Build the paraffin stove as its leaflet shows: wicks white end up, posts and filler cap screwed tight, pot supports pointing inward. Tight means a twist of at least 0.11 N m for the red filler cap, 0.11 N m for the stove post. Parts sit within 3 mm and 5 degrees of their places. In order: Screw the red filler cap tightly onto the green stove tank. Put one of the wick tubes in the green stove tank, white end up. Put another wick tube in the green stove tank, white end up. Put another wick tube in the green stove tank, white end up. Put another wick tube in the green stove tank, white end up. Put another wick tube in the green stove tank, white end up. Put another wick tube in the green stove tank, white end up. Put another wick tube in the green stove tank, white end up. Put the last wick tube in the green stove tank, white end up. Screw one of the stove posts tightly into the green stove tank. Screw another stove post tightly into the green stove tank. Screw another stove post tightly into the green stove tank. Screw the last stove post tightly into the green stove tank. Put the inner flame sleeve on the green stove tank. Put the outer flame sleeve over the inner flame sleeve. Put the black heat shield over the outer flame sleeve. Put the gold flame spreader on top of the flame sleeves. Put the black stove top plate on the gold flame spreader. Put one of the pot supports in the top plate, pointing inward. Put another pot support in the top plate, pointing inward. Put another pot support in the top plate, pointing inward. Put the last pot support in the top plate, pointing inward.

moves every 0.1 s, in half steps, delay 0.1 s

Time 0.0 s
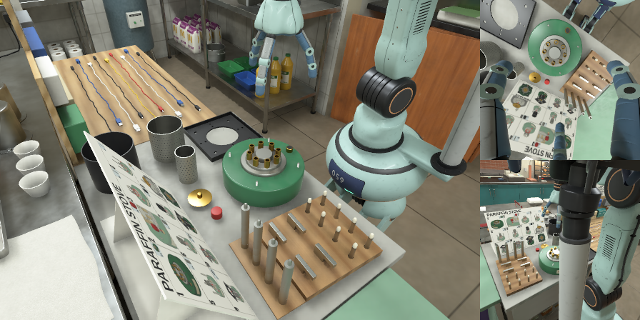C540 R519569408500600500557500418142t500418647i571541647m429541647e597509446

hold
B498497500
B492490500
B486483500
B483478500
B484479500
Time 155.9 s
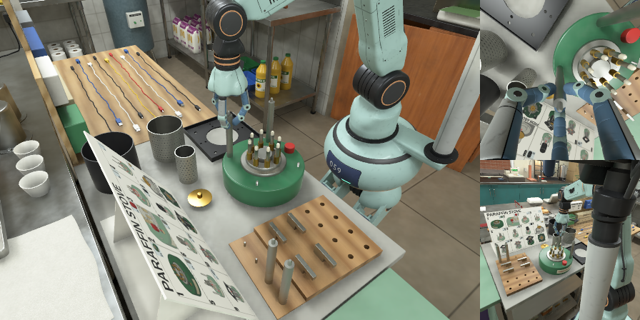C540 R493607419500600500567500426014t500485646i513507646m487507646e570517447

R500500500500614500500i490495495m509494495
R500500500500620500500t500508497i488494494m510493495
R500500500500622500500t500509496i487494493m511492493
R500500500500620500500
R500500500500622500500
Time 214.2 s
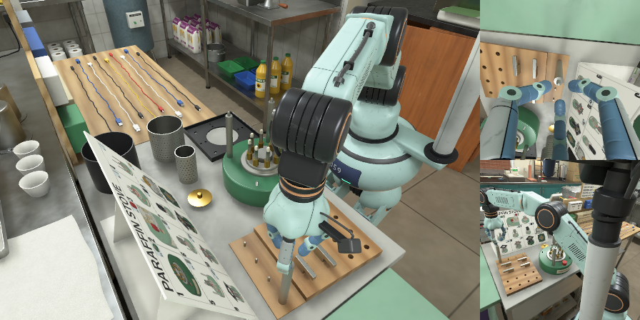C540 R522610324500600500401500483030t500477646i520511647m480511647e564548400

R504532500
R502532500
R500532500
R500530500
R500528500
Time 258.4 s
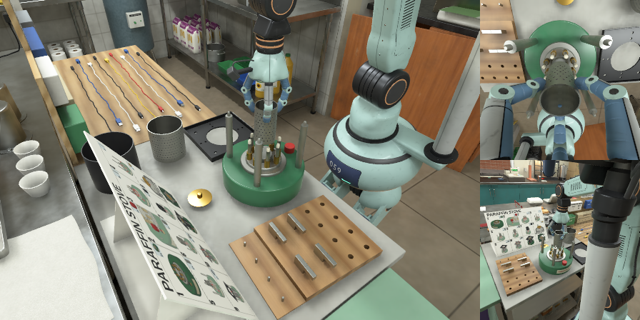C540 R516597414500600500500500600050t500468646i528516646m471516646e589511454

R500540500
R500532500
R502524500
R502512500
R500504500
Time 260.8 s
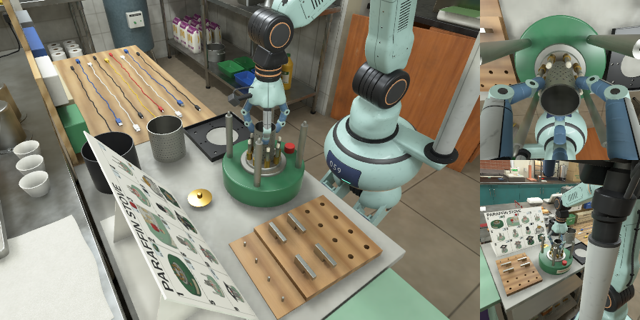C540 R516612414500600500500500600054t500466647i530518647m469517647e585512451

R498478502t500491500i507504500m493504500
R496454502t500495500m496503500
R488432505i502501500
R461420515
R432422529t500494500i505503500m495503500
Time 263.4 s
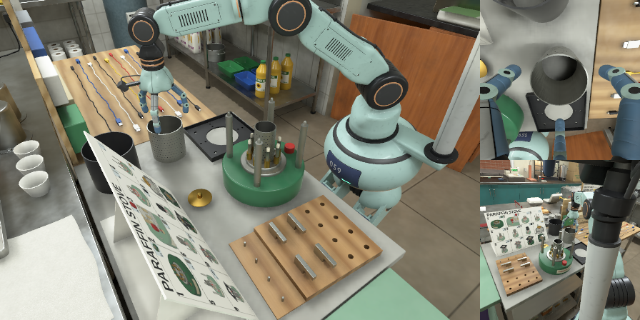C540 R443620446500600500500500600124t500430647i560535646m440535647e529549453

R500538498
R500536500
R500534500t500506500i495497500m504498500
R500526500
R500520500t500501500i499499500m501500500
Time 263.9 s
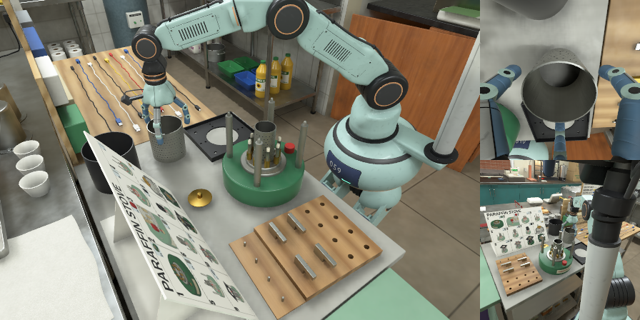C540 R443630446500600500500500600122t500431647i559534646m440534647e527551452

Rt500504500i494496501m507496501
Rt500501500i499500500m502499500
R500500500t500504501i491495501m508495501
Rt500502500i497498500m502498500
Rt500503500i497498500m503498500
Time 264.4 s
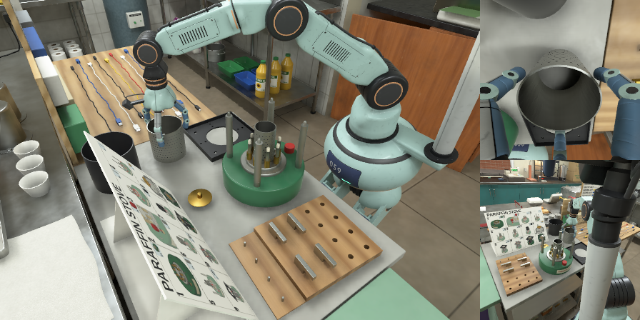C540 R443633446500600500500500600109t500437647i553531647m447531647e527551452

Rt500502499i501501499m502499499
Rt500503499m503499499
Rt500502500i496498500m503498500
Rt500510501i486492500m512493500
Rt500517500i477486498m521487498
Rt500519499i476486497m523486497
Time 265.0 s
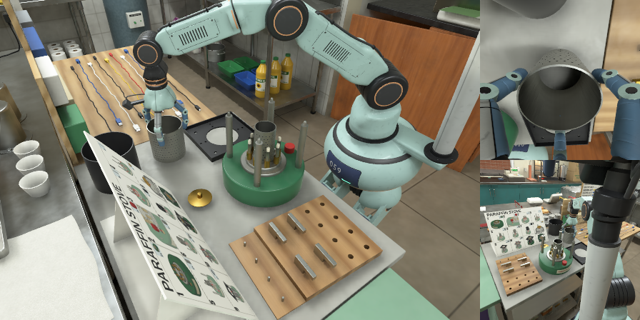C540 R443633446500600500500500600100t500441647i550529647m451529647e527551452

hold
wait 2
R500492500
R500480500
R500456500
R502432498
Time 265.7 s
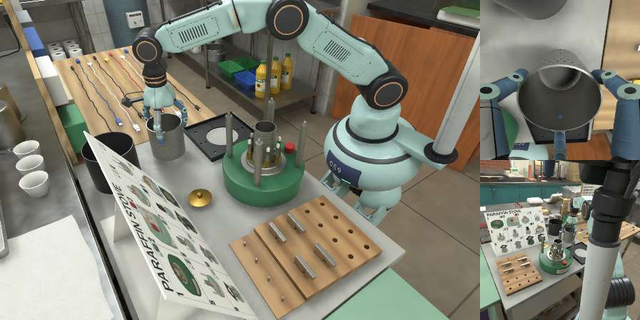C540 R443630446500600500500500600099t500441647i549529647m451528647e527551452

R508410497
R517400493
R525394490
R535396484
R548404479i477485497
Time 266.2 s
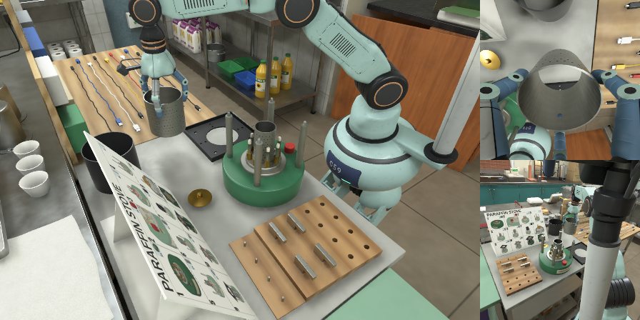C540 R448602443500600500500500600099t500441647i549529647m451528647e535541452

R558412476
R568418473
R576426469
R585440464
R589450462
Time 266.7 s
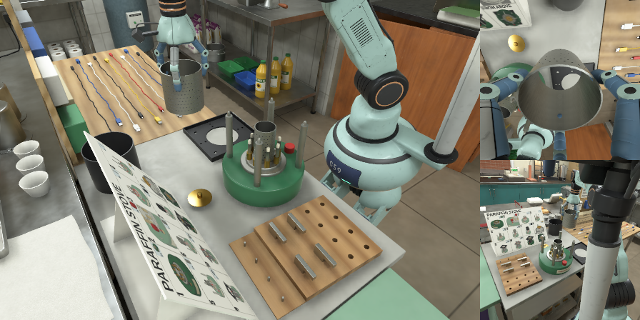C540 R467582435500600500500500600099t500441647i549529647m451528647e553526450

R593456460
R595462460
R597468461
R597472459
R599482457
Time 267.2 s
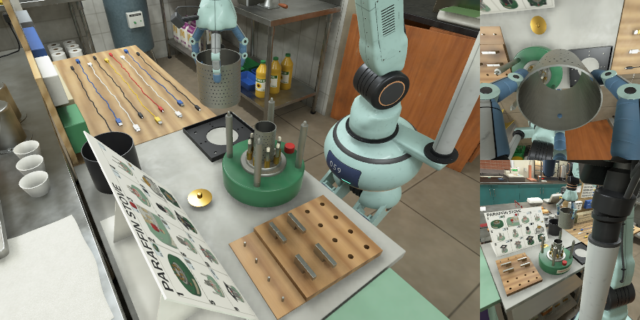C540 R490573426500600500500500600099t500441647i549529647m451528647e571516450

R599494457
R591514462
R581536465i478484497m523486498
R554548476
R529550488
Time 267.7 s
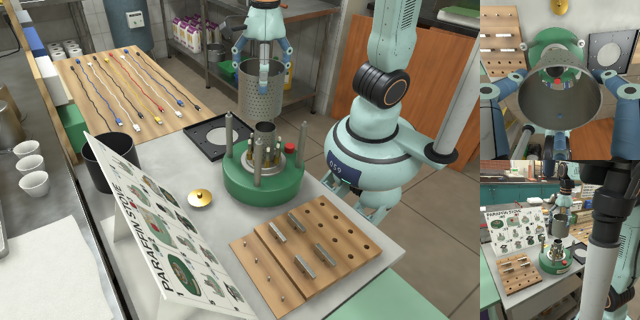C540 R515578415500600500500500600099t500441647i550528647m451528647e592510455

R510540497
R504526498
R502512500
hold
hold
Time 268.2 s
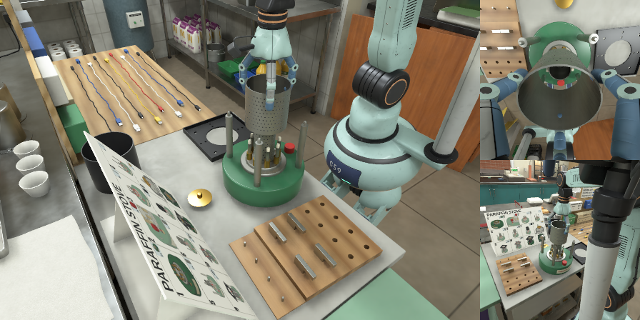C540 R517584415500600500500500600099t500441647i550528647m451528647e592510455

hold
R498510500i477485497m521486497
R498522498
R500532498
R502540500
R500546502
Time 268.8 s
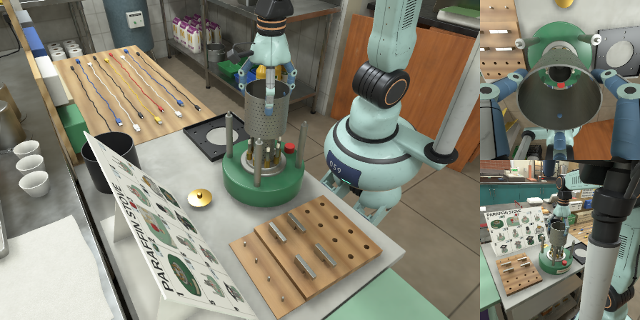C540 R517588414500600500500500600099t500441647i550528647m451528647e591510455

R500552500
R500554500
R500554500
R500548500
R500542500
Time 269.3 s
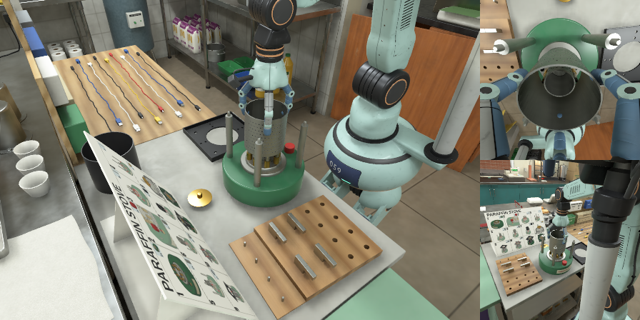C540 R517602414501600500500500600099t500441647i550528647m451528647e588511453

R500536500
R500526500
R502512500
hold
hold
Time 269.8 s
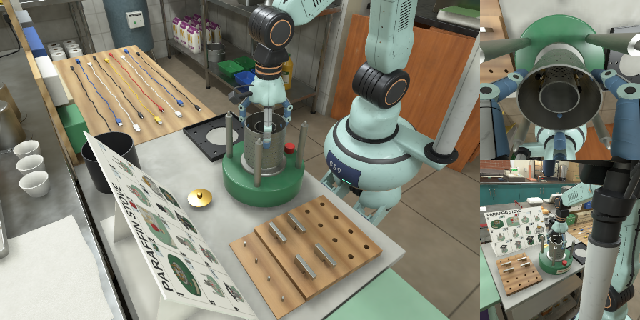C540 R517611414500600500500500600099t500441647i550528647m451528647e586512452

Rm521485497
R500500500
R500504500
R500508500
R500510500
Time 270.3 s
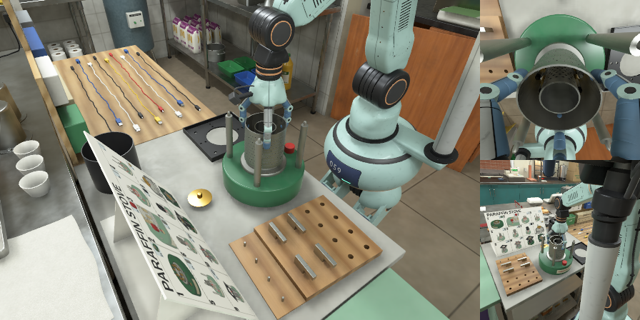C540 R517612414500600500500500600099t500441647i549528647m451527647e585512452

R500510500
R500510500
R500508500
hold
R500502502
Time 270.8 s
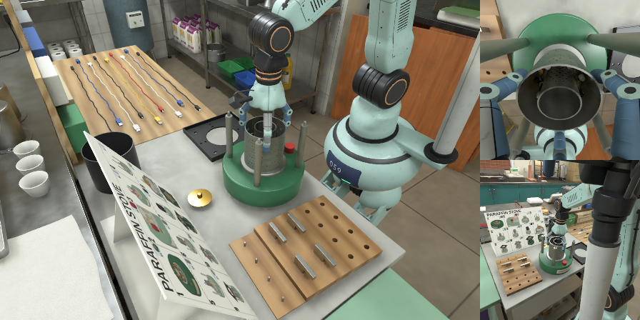C540 R517614414500600500500500600099t500441647i549528647m451527647e585512451

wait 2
Rt500514500i484489499m516489499
R500500500t500505500i494496500m505496500
R500498500t500499500i501501500m499501500
R500496500t500497500i503502500m497502500
R500488500t500495500i504502500m496502500
R500478500t500490500i509505500m491506500
R500462500t500494500i507504500m493505500
R500444500t500498500
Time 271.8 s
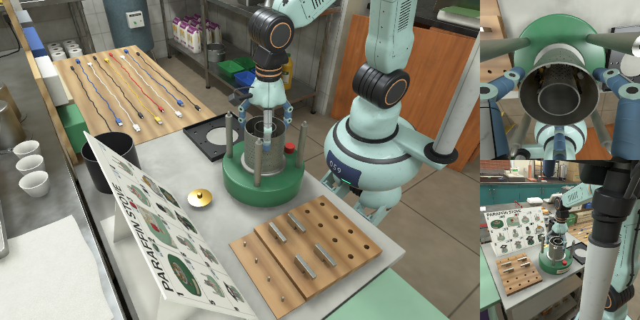C540 R517610414500600500500500600117t500431647i557532647m444532647e586511452

R500430500i501501500
R500426500t500501500
R500436500
R500454498t500495500i505503500m495503500
R500472498t500489501i512507500m488508500
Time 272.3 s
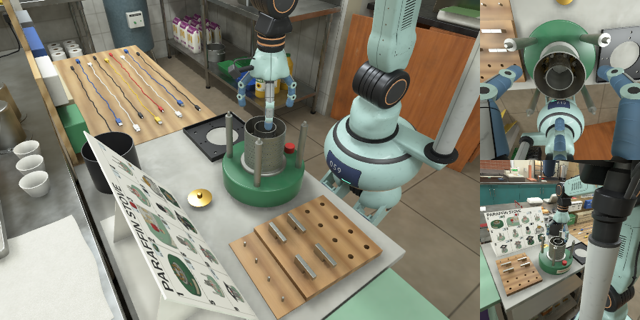C540 R517593415500600500500500600121t500431647i559534647m441534647e591510455

R500488500t500491501
Rt500494500
Rt500496499
hold
hold
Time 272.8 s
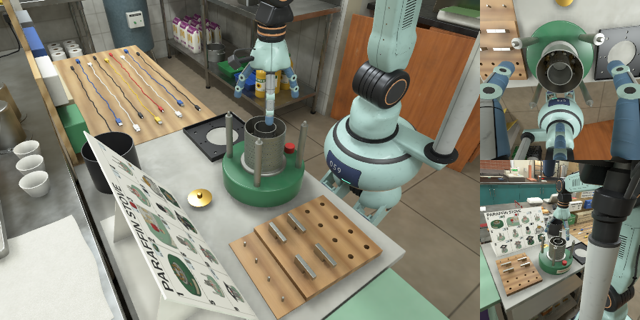C540 R517590414500600500500500600142t500419647i571541647m429541647e591510455

hold
B501497500
B502493500
B502488500
B503483500
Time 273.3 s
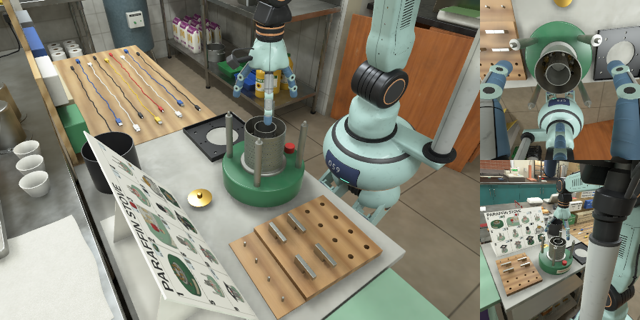C540 R515590416500600500500500600142t500418646i571541647m429541647e589510457

B505478500
B506474500
B506471500
B507468500
B508465500
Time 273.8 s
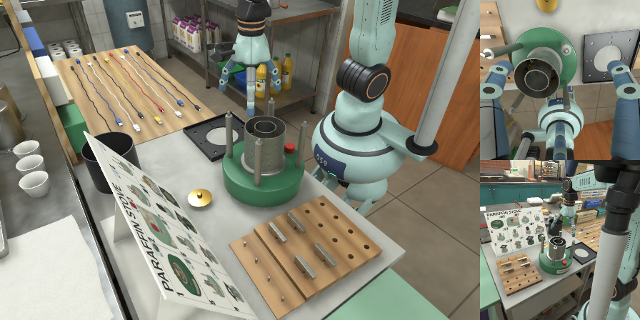C540 R504590426500600500500500600142t500418646i571541647m429541647e579510467

B508464500
R498500500 B508464500
B508463500
B508463501
B507464501
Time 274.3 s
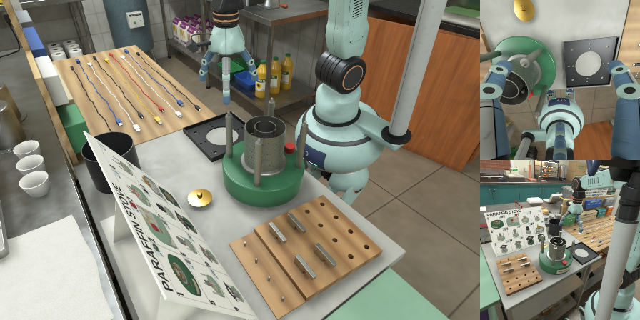C540 R491590439500600500500500600142t500418646i571541647m429541647e567510478

B507467500
B507469500
B506473500
B505477500
B504481500
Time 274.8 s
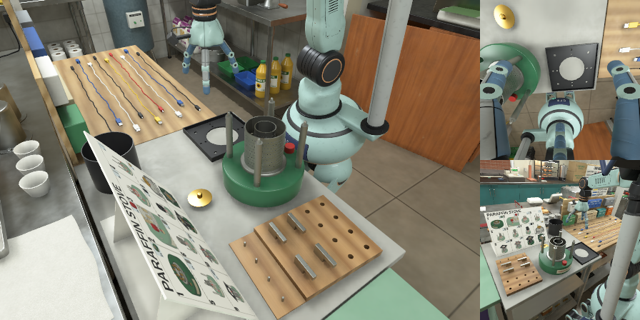C540 R477590452500600500500500600142t500418646i571541647m429541647e552510492

B503485500
B502490500
hold
hold
hold
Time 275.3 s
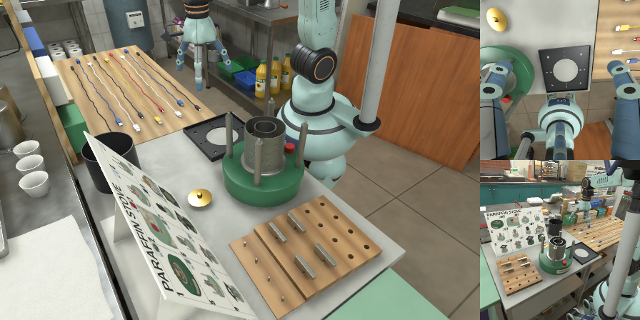C540 R474590455500600500500500600142t500418646i571541647m429541647e549510495

hold
hold
R486484493500498500500
R469472480500494500500
R437484459500482500500
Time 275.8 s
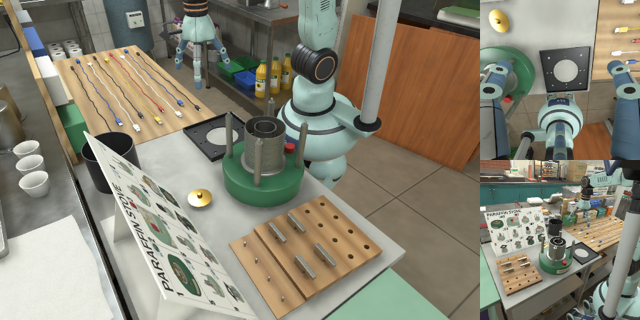C540 R472588454500600500499500600142t500418646i571541647m429541647e548511495

R408506443500470502500
R392526434498460502500
R390536432498454504500
R392542434498452504500
R392546434498450506500
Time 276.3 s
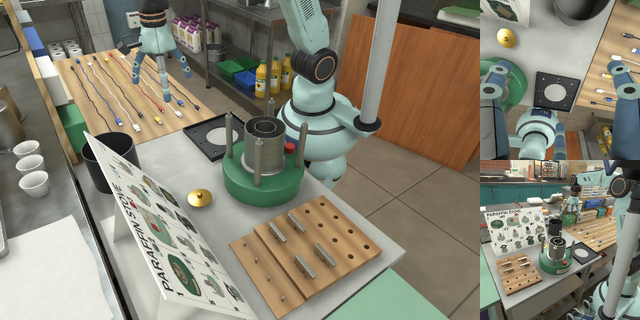C540 R447592438499600499466500594142t500418646i571541647m429541647e525519482

R392552434498450506500
R394556434498450506500
R402560441500458506500
R411562448500464504500
R433560459498474504500
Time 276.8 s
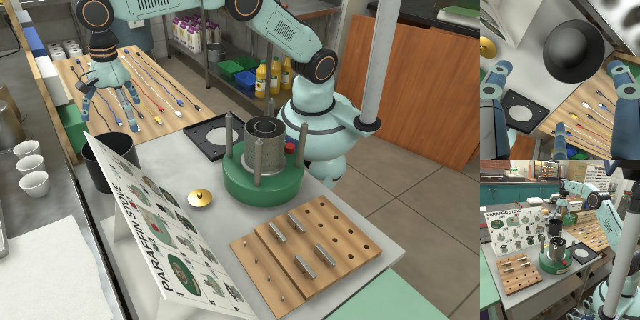C540 R417607419497600498428499569142t500418646i571541647m429541647e494553464

R454554473498486504500
R475538486
R488528493
R496514498
hold
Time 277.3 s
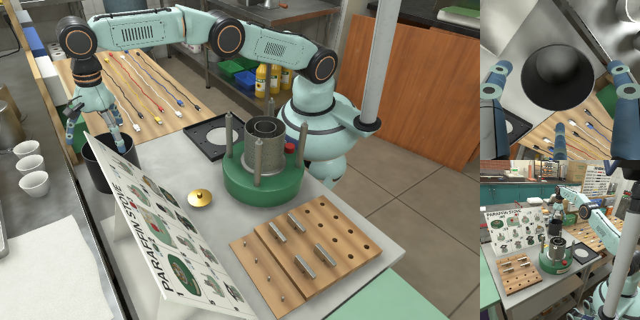C540 R410617416496600497423498564142t500418646i571541647m429541647e487566461

hold
R500514500
R502528498
R502534498
R500534500500498500500
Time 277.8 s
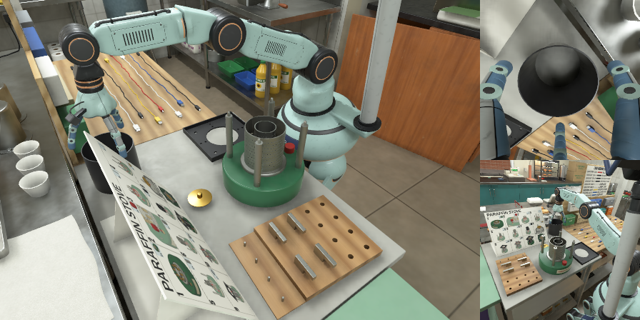C540 R411622415495600497424498564142t500418646i571541647m429541647e488564461

R500534500
R500532500
R500524500
R500520500
hold
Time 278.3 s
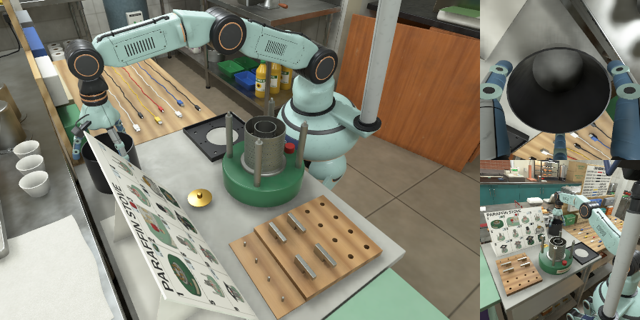C540 R411629415496600497423498564142t500418646i571541647m429541647e488564461

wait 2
Rt500506500i496498500m504497500
hold
Rt500505500i496498500
Rt500504500i496498499m503498499
Rm503498499
Rt500501500i496498500m503498500
Rt500497500i500499500m504498500
Rt500507502i490494503m510494503
Rt500517503i479487503m520488503
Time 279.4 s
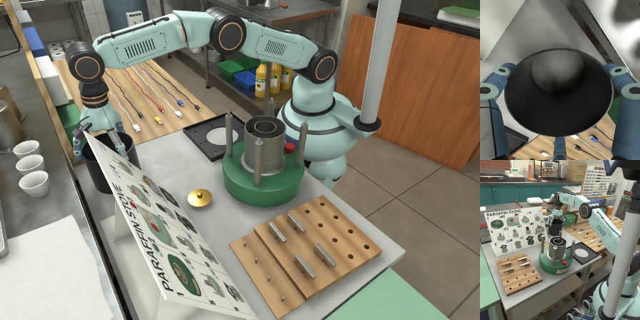C540 R411630415495600497423498564132t500425647i564537646m437536647e488564461

Rt500525503i469482502m529483502
Rm529483502
Rt500522503
hold
Ri471481502
hold
R500498502
R500490502
R500470500
R502444498
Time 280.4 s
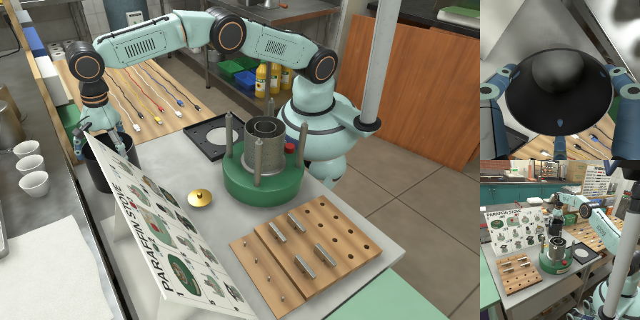C540 R411628415496600497423498564128t500428647i562537647m438536647e488564461

R508426499
R516414499
R526410500500498500500
R536410501500496500500
R544416501
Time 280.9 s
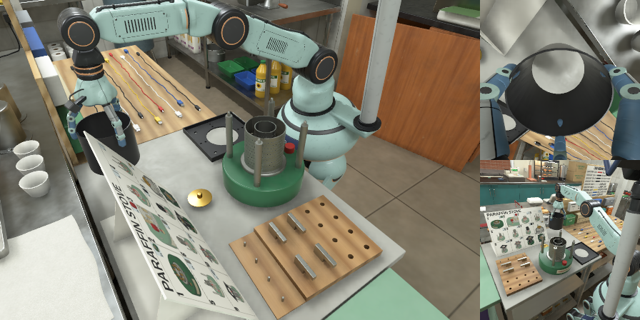C540 R414610415495600497423498563128t500428647i562537647m438536647e491560462

R552422500502496500500
R560430500
R570436499500496498500
R576440499
R580448500500496500500
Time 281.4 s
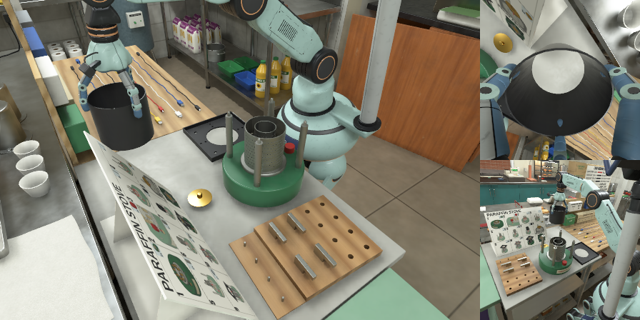C540 R429590415495600497420498560128t500428647i562537647m438536647e503542465

R584454500500496500500
R586458500500496498500
R586462500500496498500i471480502m528482502
R588464498500496498500
R588464498500496500500
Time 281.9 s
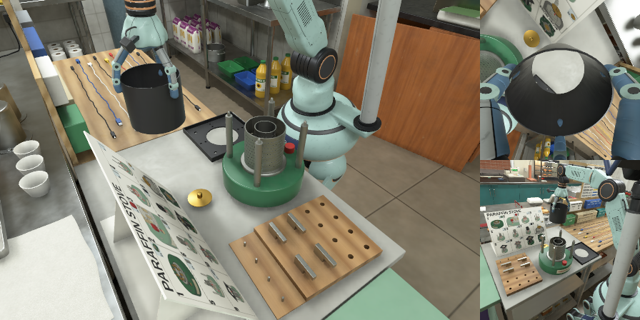C540 R452578415495600497418498558128t500428647i562537647m438536647e521525472

R588466500500496500500
R588466500500496498500
R586464500500496498500
R588466498500496498500
R588468498500496498500
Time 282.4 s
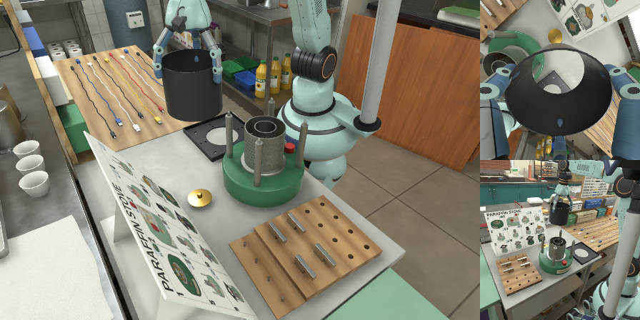C540 R478568415495600497416497554128t500428647i562536647m438536647e539515483

R590472498500496498500
R590480500500496498500
R592492500500496498500
R592504498
R582524498500498498500
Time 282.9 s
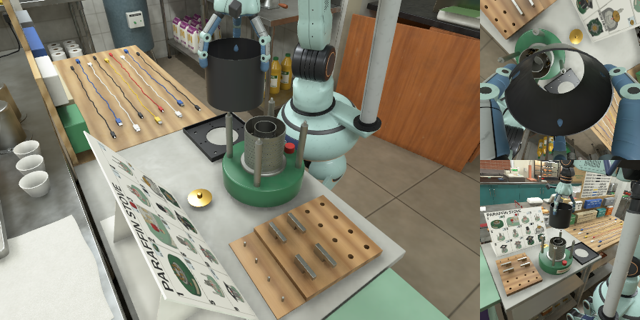C540 R503563415495600496414498551128t500427647i562536647m438536647e548511493

R568550499500496498500
R548562499t500521503i472479502m528481502
R528562500
R512548501
R504532500
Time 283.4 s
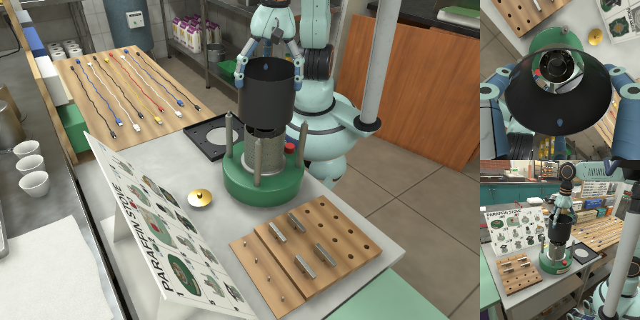C540 R516576414496600497413498550128t500427647i562536647m438536647e549510497

R500516500
R500506500
hold
hold
R498510500
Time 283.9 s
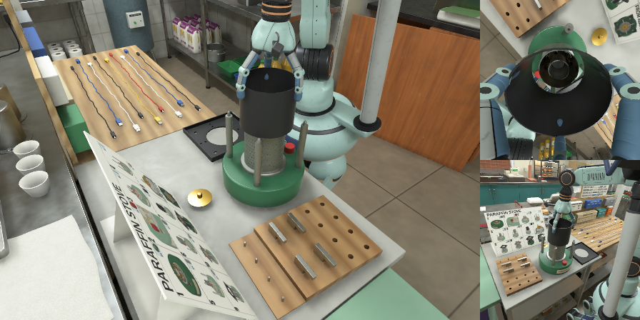C540 R517581414496600496413498550128t500427647i562536647m438536647e549510497

R498522500
R498534500
R498542500
R500552502
R500556500
